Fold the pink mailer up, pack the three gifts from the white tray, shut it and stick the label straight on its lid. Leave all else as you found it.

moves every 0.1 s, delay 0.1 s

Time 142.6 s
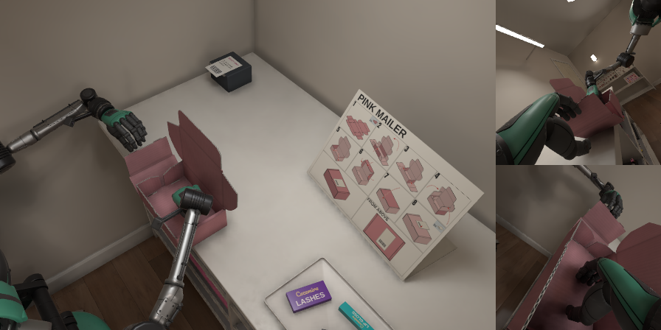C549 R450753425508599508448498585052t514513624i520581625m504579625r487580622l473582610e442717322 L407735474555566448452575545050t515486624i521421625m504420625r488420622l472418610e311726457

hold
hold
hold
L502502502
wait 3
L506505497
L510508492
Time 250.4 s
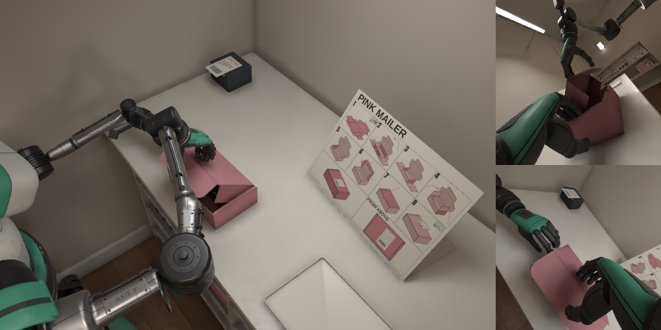C549 R454715441491599486551517584058t515513624i521588626m504584625r488583621l473585609e467677344 L442742472560567457447574541045t515483625i522423625m504422625r488422622l473420609e338731453

R502500504498500501500t501511499i500495500
R501501504t500509499i500494500m500496500r500498500l500498500
R501501504499499501500t500508499i500493500m500496500r500497500l500497500
R501501503499499501500m500496500r500496500l500496500
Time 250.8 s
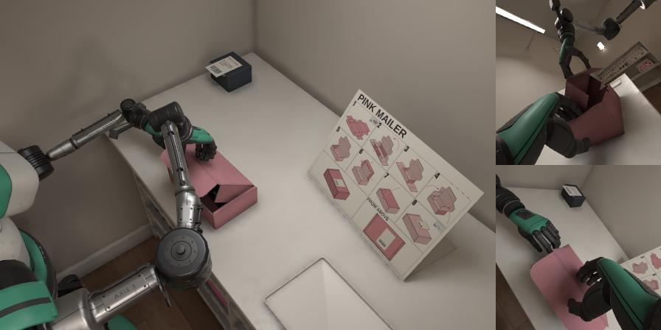C549 R455714442490598483551519584042t516525623i520584626m504580625r488580621l473582609e466676347 L442742472560567457447574541045t515483625i521423625m504423625r488422622l473420609e338731453

R501501503t500509498i500492499m500495499r500496500l500496500
R502501503t500509498i500491499m500494499r500496500l500496500
Rt500509498i500491499m500494499r500496500l500496500 Li500501500
R501501501t501506499i500492500m500495500r500496500l499496500
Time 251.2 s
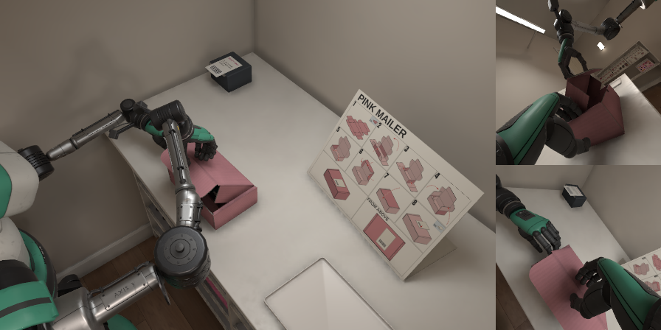C549 R455714443490598483550520584024t516536621i520576625m504573624r488575621l473576609e465676348 L442742472560567457447574541045t515483625i521423625m504422625r488422622l473420609e338731453

R500501501499500500500i500493499m500495500
Rt499484503i501496500m500500501
hold
Ri501498501
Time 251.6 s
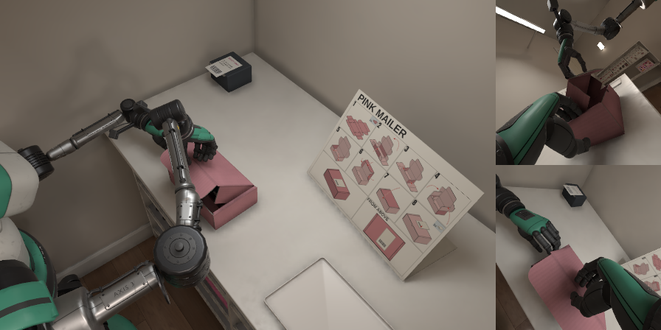C549 R455714443490598482550521584024t516532623i521572625m504570625r488572621l472574609e465676348 L442742472560567457447574541045t515483625i521423625m504422625r488422622l473420609e338731453

hold
hold
R500502500502500499500
R500503500505500497500i500499500
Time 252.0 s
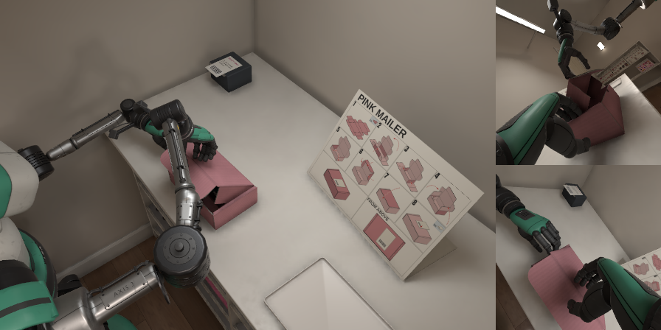C549 R455714443490598483550519584034t515522624i521571626m504571625r488572621l472574609e465676347 L442742472560567457447574541045t515483625i521423625m504422625r488422622l473420609e338731453

R500504498510500495500
R499505497513501492500e511502479
R499506497515501491500i500501500
R498506497516500490500
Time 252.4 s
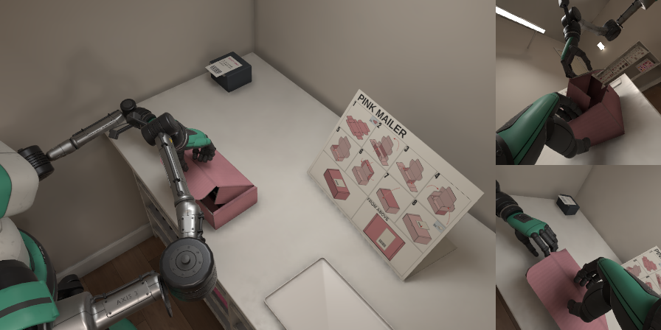C549 R455716442499600497552503585034t515522624i521571626m504571625r488572621l472574609e468677342 L442742472560567457447574541045t515483625i521423625m504423625r488422622l473420609e338731453

R498507497517500490500 Li501501499
R499508498517500490500
R500511499517500490500
R501513500517500490500 Li500501500
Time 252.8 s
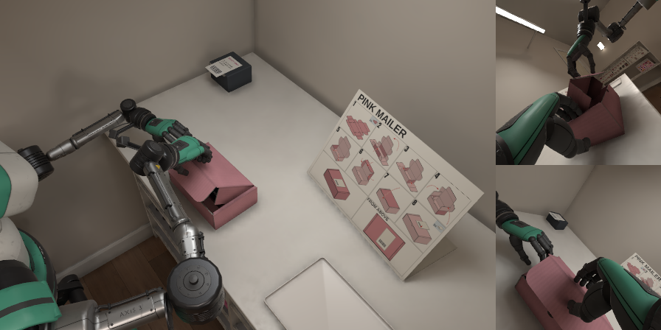C549 R454718442513597521550475583035t515521624i521571626m504571625r488572621l472574609e472681334 L442742472560567457447574541045t515483625i522423625m504423625r488422622l473420609e338730453

R502515502517500490500t501501501
R504517503515500491500t501502501e501519491
R505516504512500493500e500516494 Li499501501
R505514504509500495500t501505500
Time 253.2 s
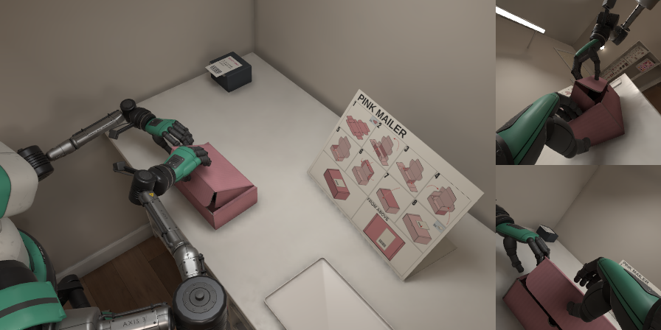C549 R455723442525587542545451575038t514518625i521571626m504571625r488572621l472574609e473688328 L442742472560568457447574541045t515483625i522423625m504423625r488422622l473420609e338730453

R504509504505501497500t501506499
R504506503t501507499
hold
R504503503t501506499
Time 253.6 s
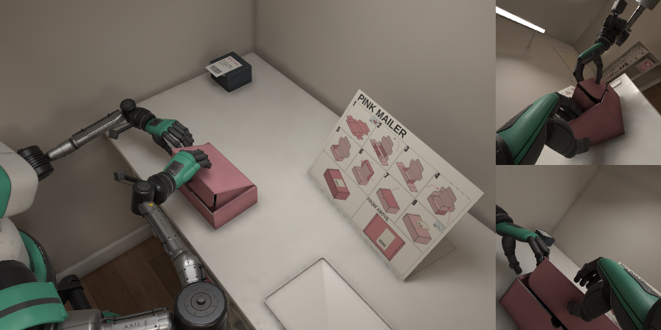C549 R455725443528584547543445571036t515521625i521571626m504571625r488572621l472574609e473692327 L442742472560568457447574541045t515483625i521423626m504423625r488422622l473420609e338730453

hold
Rt502506499
hold
hold
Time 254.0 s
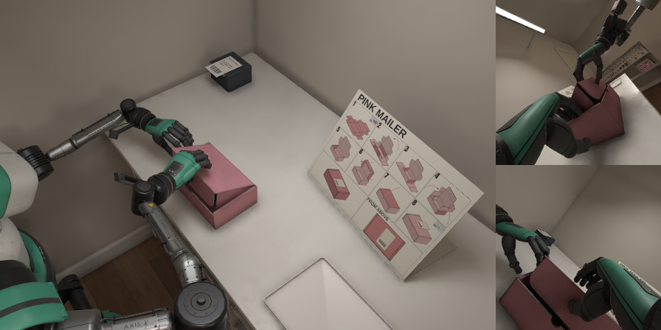C549 R455725443528584547543445571034t515523624i521571626m504571625r488572621l472574609e473692327 L442742472560568457447574541045t515483625i521423626m504423625r488422622l473420609e338730453

R503504503501500499500 Li500500499
R502506502502500499500
R500511500503501498500
R499514499t500502500i500501500m500501500l500501500
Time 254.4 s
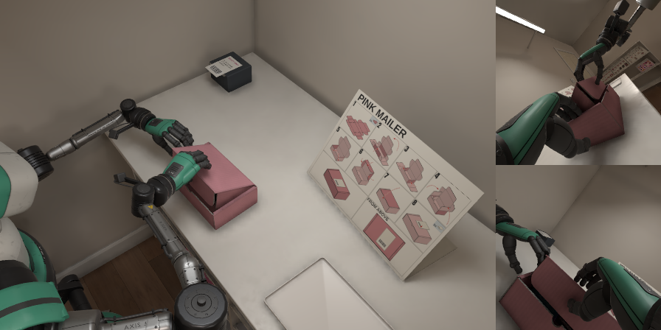C549 R454727442529582549543443570033t516524624i521572626m504571625r488572621l472574609e473694327 L442742472560568457447574541045t515483625i521423625m504423625r488422622l473420609e338730453

R499515499500501500500
R499515499497500502500t500499500i500502499m500503500r499503500l500503500
R500513499494500503500t500498500i500503499m500503500l500503500
R502510500492500504500t500498500e501493503 L499511500i500501501
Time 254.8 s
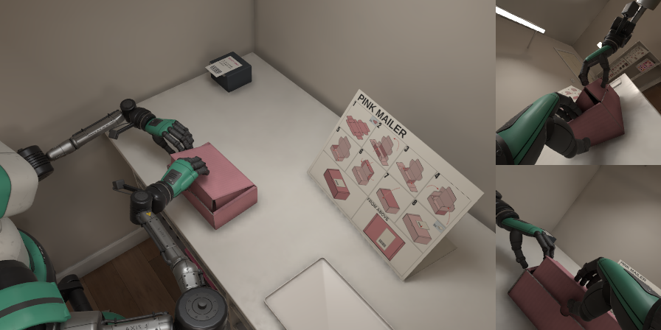C549 R453731441528583548543444571036t516523624i521574625m504573625r488574621l472576609e472696326 L442742472560567457447574541045t515483625i521423625m504423625r488422622l473420609e338731453

R502507500491500505500t500493500i500506500m500505500r500505500l500505500
R501506499490499506500t499495500i500503500m500502500r500503500l500502500 L499509500
R500506499490500506500t499491500i500508500m500507500r500507500l501504500 L500507500m501518496
R500506498489500506500t499497500i500503500m500503500r500502500l500502500 L500504500
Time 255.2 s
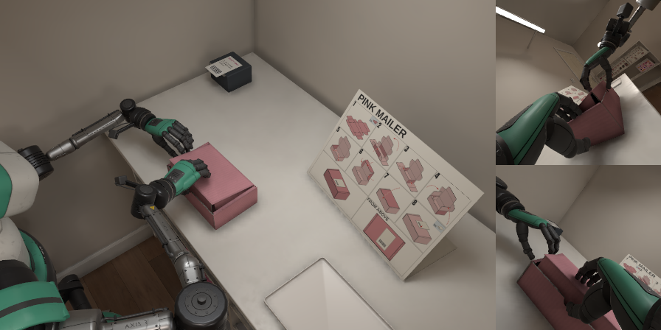C549 R453734440522590537546457577047t515517624i521579625m504578625r487578621l472580609e473693328 L442742472560568457446574541045t515483625i521423626m504423625r488422622l473420609e338731454

R499508498489500507500t500493500i500505500m500508500r500506500l500506500 L499500501
R498509498489500507500t500497500i500500501m500504500r500502500l500503500 L497495503m501516496
R499509499491500505500t500495500i500502500m500506500r500505500l500504500 L493491508m500514496
R499507500494500504500i500501500l500503500 L490486512i500499500m500495501
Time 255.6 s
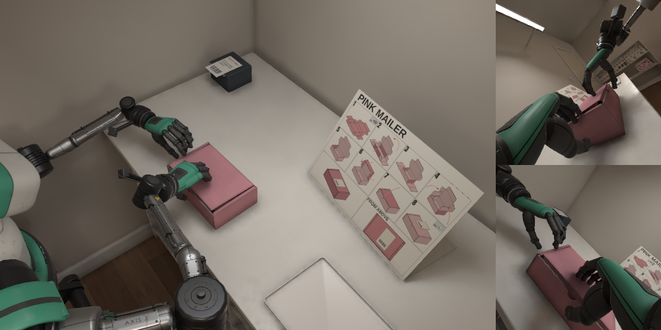C549 R452738438514596523550473582059t515511624i521584625m504586625r487583621l473585609e473691330 L441741473558569457445572542037t515483625i521424626m505438622r488422622l473420609e338730454

R499505500497500502500m500501500 L486485516m499486503
Ri500501500m500498500 L486486517m499485503
R500502500m500496500 L489490514
L492494509
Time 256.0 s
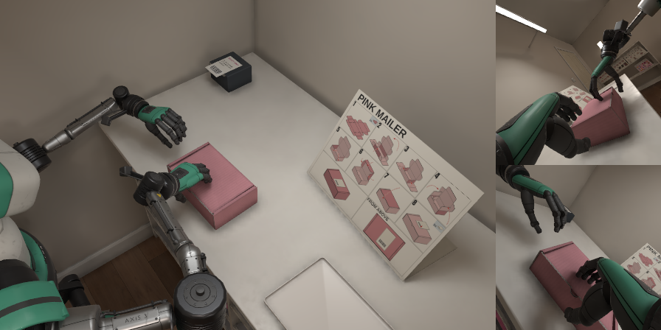C549 R452739438512597520550477583063t515509624i521585625m504588625r487586621l472588609e472691331 L435735480558569457445572542044t515483625i521423626m504424625r488422622l473420609e336726457

Rm500495500 L496497504
Rm500495501
hold
Rm500494501
R500502499499500501500
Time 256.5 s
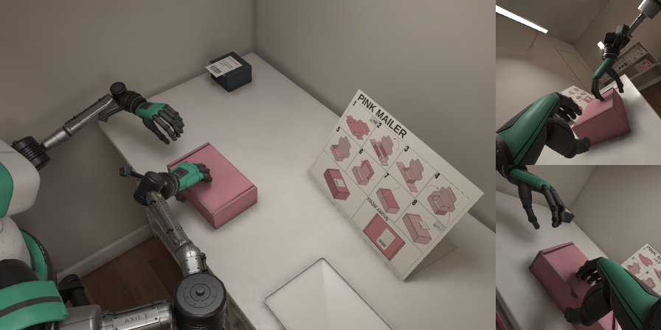C549 R452739438512597520550477583062t515508624i521585625m504587626r487586621l472588609e472691331 L434734481558570457444572542045t515483625i521423626m504423625r488422622l473420609e336726457

Rm500494500
hold
Rm500493499
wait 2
R500498500m500494500e500495501 L501499503500498499500e497498501
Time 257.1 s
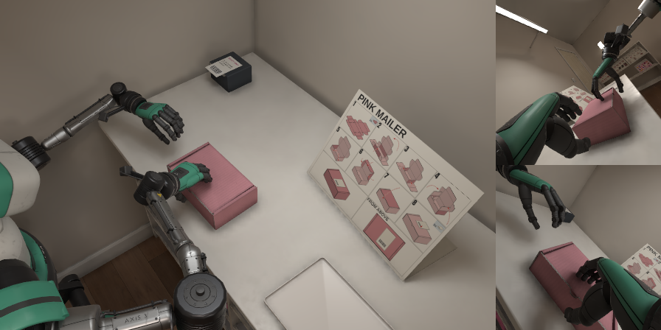C549 R452739438511597520550477584061t515508624i521585625m504585625r487586621l472588609e472691331 L434734481558569457444572542045t515483625i521423626m504423625r488422622l473420609e336726457

R499492500500500500500t500502500i500498500m500495500r500498500l500498500e500492501 L501497507500495499500t500499500i500501500r500501500l500501500
R498482500502500499500t500506500i500496500m500499500 L502495513500490498500
R498473500503500498500t501512500i500493500m500501500r500495500l500495500 L502493517500485496500t500498499l500502500
R502471499503498497500t500502500i500498500m500499500r500498500l500497500 L503492520500482495500t500499500i500501500m500501501r500501500l500501500
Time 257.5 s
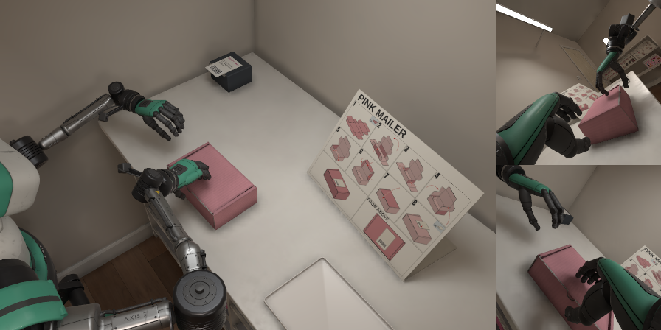C549 R451732439513597522550475583053t515514624i521581625m504582625r487584621l473585609e473688330 L436732486565567465442574534043t515482625i521424626m504423625r488423622l473421609e333726457

R508475497503495497500t500501500i500499500r500495500l500496500 L503491521501481495500t500499500i500502500m500502500r500502500l500501500
R516483495500490498500t500505499i500496500m500495500 L504491521501481495500t500496500i500503500m500501500l500501500
R523491493497485499500t500502500i500496500r500496500l500497500 L504491521500481495500t500498500i500502500m500502500r500502500l500502500
R528495491495482499500t500504500i500497500m500499500e505487475 L504491521500480494500t500496499i500503499
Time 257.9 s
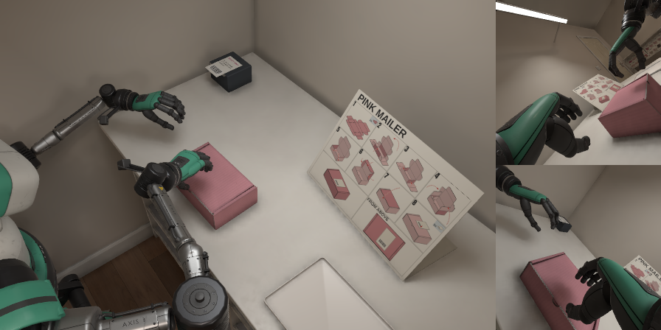C549 R455725437513596524540473587046t515517624i521578625m504578625r487579621l473581609e474685326 L437729494575563482440577520039t515480624i521426626m504425625r488425622l473422609e329728455

R529497491494481500500t500500501i500499500m500498500r500498500l500497500 L504491521500480494500t499500500i500501500m500502500r500502500l500502500
R530498491494480500500t500503500i500499500m500499500r500498500 L504492521501480495500m500502500r500501500
R530498491494480500500t500508499i500496500m500497500r500496500l500497500 L505491522501480495500t500502500m500501499r500501500e494505494
R531497491494480500500t500501500i500500501m500500501 L505492521500480494500t500499500m500501500l500501500e495504495
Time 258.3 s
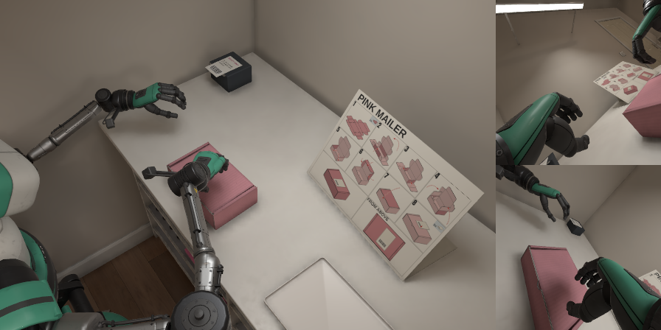C549 R467724434508598519515480597041t515520624i521576625m504576625r487577622l473578609e475680317 L439725504582558504442582504037t515479624i521427626m504427625r488427622l473424609e326732451

R530498491493480500500t500505499i500497500m500498500r500496500l500496500 L505491521500480494500i500501500m500502500r500502500l500502500e497504496
R530497491493480499500t500498501m500498500r500498500l500498500 L505491520500480495500t500496500i500504499m500501500e499502498
R528498491494480499500t500502500r500497500l500497500 L506492520501480495500t500499500i500502500m500502500r500502500l500502500e498497502
R526498492495482500500t500507499i500495499m500497499 L505492519501482495500t500497500i500503500e495489509
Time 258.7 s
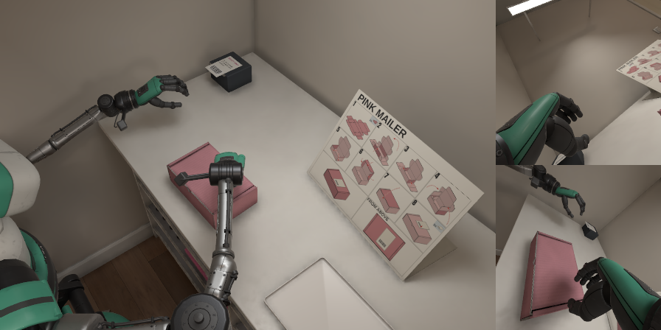C549 R481723429504599511484490598035t515523624i521573625m504574625r487572622l473575609e476680317 L442721515581551530451586486032t515477624i521430625m504428625r488428622l473426609e324732451

R522499493495484500500t500501500i500500501m500499500 L506492515500485496500t501492498i500504499m500503499e490474520
R521499494495485499500t500504499i500498500m500498500r500498500l500498500 L506492514500486496500t500501500i500501500m501500500r500501500l500501500e487457530
R523498494495485499500t500497501m500498501 L503492518501484496500t500501500i500499500m500501500e493457528
R524499493495485500500t500502500m500499500l500498500 L501495520500484496500e503474517
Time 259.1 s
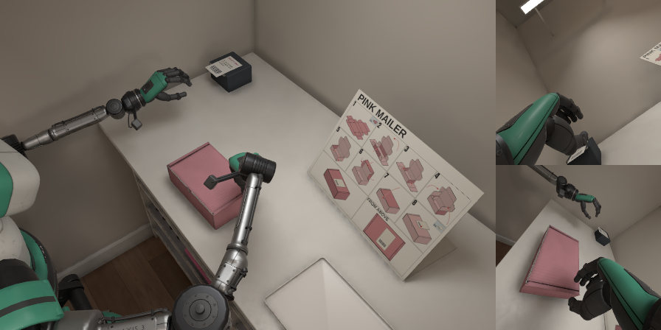C549 R490722427503600506465495594030t515527624i521571625m504572625r487570622l473573609e475681321 L444718521576547545459589478027t515474623i521432625m504430625r488429622l473427609e321723458

R519498494496488500500t500497501l500499500 L502496516500487497500t500501501
R511499496498492500500t500502500i500499500m500499500 L502497509500492499500
R504499498t500507498i500496499m500497499 L501498504500496500500
Rt500499500i500499500m500498500
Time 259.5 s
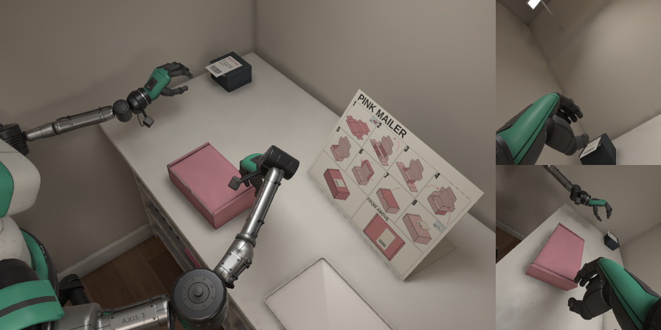C549 R496722425502600502452499588029t515526624i521569625m504571625r487569621l473572609e473682329 L445716527570544556466590472030t515476625i521430625m504431625r488430622l473428609e323716462

hold
L500499499
hold
hold
hold
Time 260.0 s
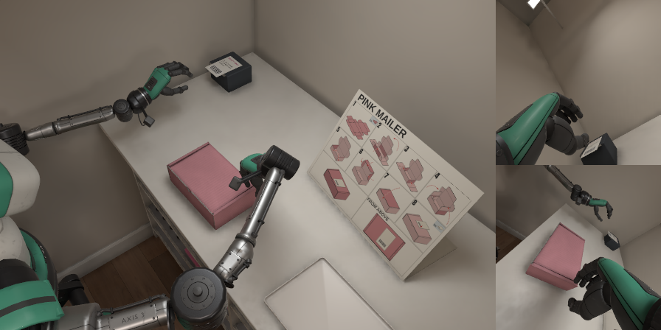C549 R496722424502600502452499588029t515525624i521569625m504569625r487569621l473572609e473682329 L445716527570544557466590472030t515476625i521430625m504431625r488430622l473428609e324716462

hold
R499499499 L499499500
R499498499
R499498499
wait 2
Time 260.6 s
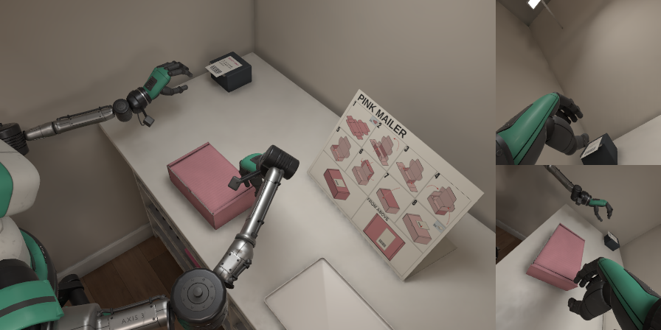C549 R496721424502600502452499588029t515525624i521569625m504569625r487569621l473572609e473681329 L445716527570544557466590472030t515476625i521430625m504431625r488430622l473428609e323716462

hold
B503501500
B510502500
B518504500
B524506501
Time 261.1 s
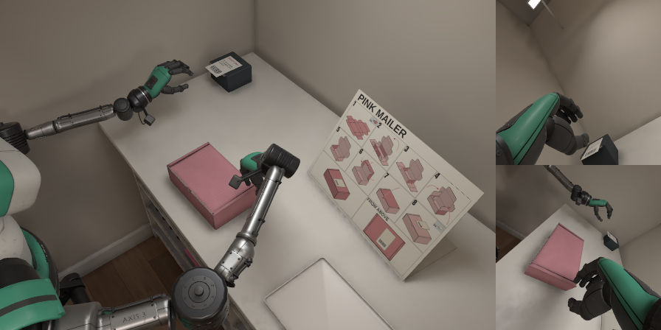C549 R497721426503600503452499588029t515525624i521569625m504569625r487569621l473572609e474681330 L446715529570544557466590472030t515476625i521430625m504431625r488430622l473428609e324716464

R502502502499500500500 B529507501
B532507501
B533507501
B531507501
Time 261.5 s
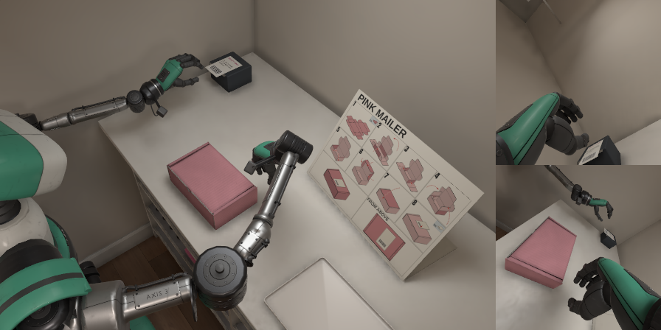C549 R506721436503600502451500587029t515525624i521569625m504569625r487569621l473572609e482681339 L454716539570544557466590472030t515476625i521430625m504431625r488430622l473428609e332716472

B527506500
B520505500
B512503500
hold
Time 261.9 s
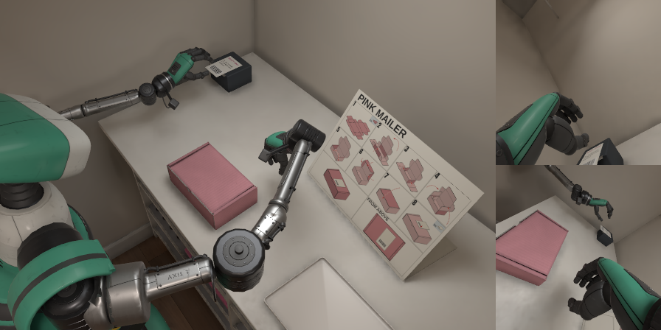C549 R513722444502600501451500587029t515525624i521569625m504569625r487569621l473572609e489681348 L461717547569544557466590472030t515476625i521430625m504431625r488430622l473428609e339716481

hold
hold
hold
hold
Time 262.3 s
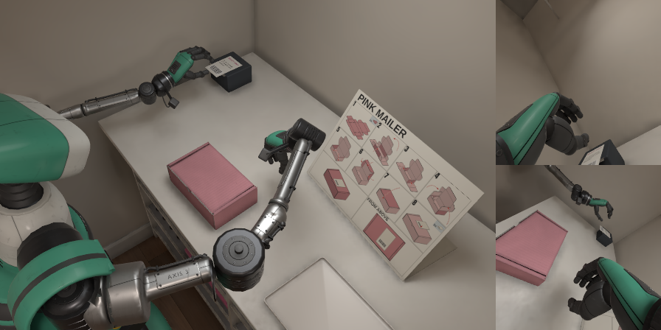C549 R512721444503600502451500587029t515525624i521569625m504569625r487569621l473572609e490681349 L461716547570544557466590472030t515476625i521430625m504431625r488430622l473428609e340716482

L498505505
L494510509500501501500
L489519516499503501500
L486527523498503502500e503513493
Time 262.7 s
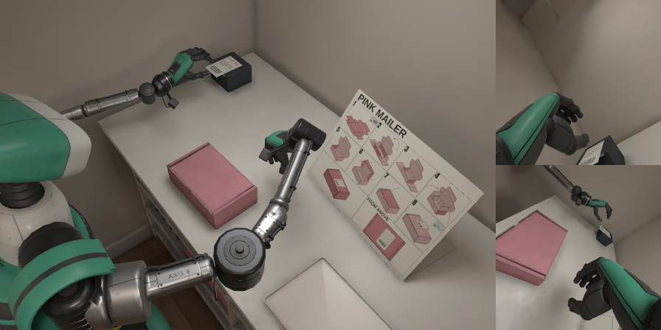C549 R512721444503600502451500587029t515525624i521569625m504569625r487569621l473572609e490681349 L459719550570545556465589472030t515476625i521430625m504431625r488430622l473428609e340717481

L487535527498502502500e506503499
L489535528499502501500
L495530525499502501500
L502523521
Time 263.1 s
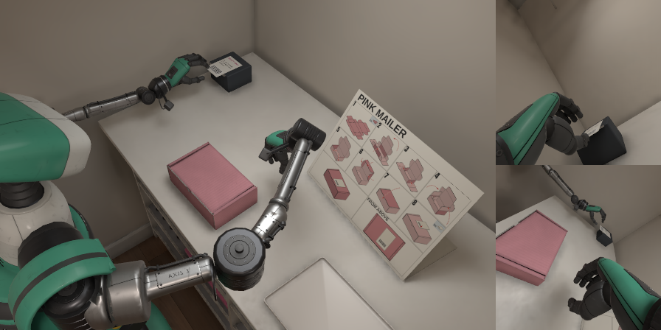C549 R512721444503600502451500587029t515525624i521569625m504569625r487569621l473572609e490681349 L455733561570548553462588471030t515476625i521430625m504431625r488430622l473428609e342718481

L510514517
L514508515t500498500i500501500m500501500r500501500l500501500
L514503512t500496499i500502500r500502500l500502500
L512501509t500498500i500501500r500501500l500501500
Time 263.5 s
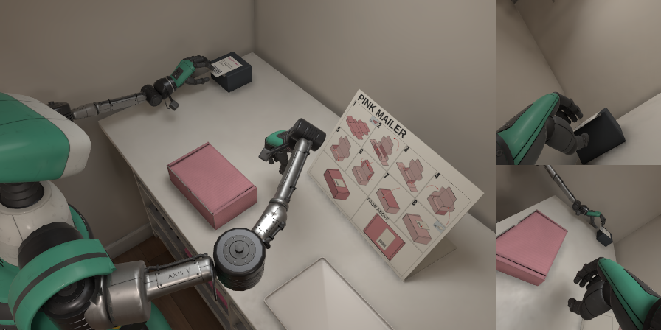C549 R512721444503600502451500587029t515525624i521569625m504569625r487569621l473572609e490681349 L459739567571549552461587471029t515475625i521431625m504431625r488430622l473428609e352715484

L507500505i500501500m500501500r500501500l500501500
hold
L500500500
Lt500499500i500501500r500501500l500501500
Lr500504500l500504500
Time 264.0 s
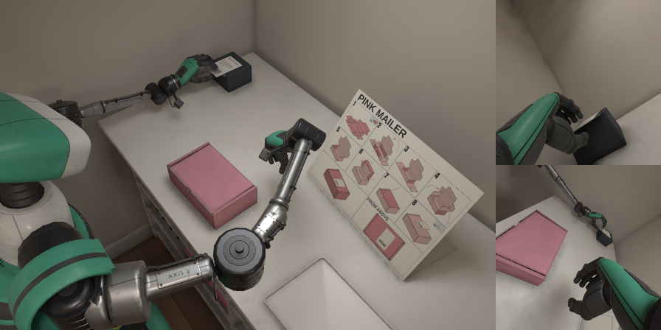C549 R512721444503600502451500587029t515525624i521569625m504569625r487569621l473572609e490681349 L462739569570549552461587471026t515474625i521432625m504432625r488432622l473429609e358714484

Lt500493498i500503499m500501499
L501499500t500497500i500503500m500503500
Lt500495499i500502500m500501500
Lt501490497i500505499m500502500
